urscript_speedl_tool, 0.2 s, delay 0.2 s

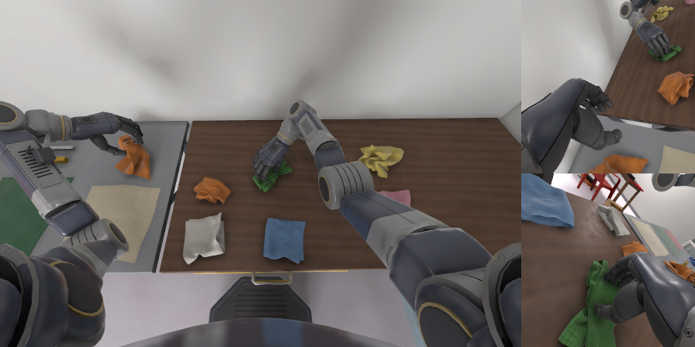R 33 648 411, -11 99 -9, -75 -15 -65, 42, tips 15 19 125, 21 75 126, 4 75 125, -13 76 122, -28 78 110. L -371 469 392, 19 97 15, -75 25 -61, 40, tips 15 -19 125, 21 -74 126, 4 -75 125, -12 -75 122, -28 -77 109. Base. Head 0 57. Camera 1471, 0 84 54, 100 0 0

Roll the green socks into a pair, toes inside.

speedl(in_tool([0.000, 0.000, 0.005, 0.00, 0.00, 0.00]), a=5) # right
rq_move(168) # right
set_thumb([0.003, 0.026, 0.000]) # right
set_index([0.000, -0.021, 0.000]) # right
set_middle([0.000, -0.029, -0.003]) # right
set_ring([0.000, -0.025, 0.000]) # right
set_little([0.000, -0.021, 0.000]) # right
speedl(in_tool([0.000, 0.000, 0.000, 0.00, 0.00, 0.00]), a=5) # left
rq_move(151) # left
set_thumb([0.000, 0.000, 0.000]) # left
set_index([0.000, 0.000, 0.000]) # left
set_middle([0.000, 0.000, 0.000]) # left
set_ring([0.000, 0.000, 0.000]) # left
set_little([0.000, 0.000, 0.000]) # left
set_base([0.000, 0.000, 0.00])
set_head([0.00, 0.00])
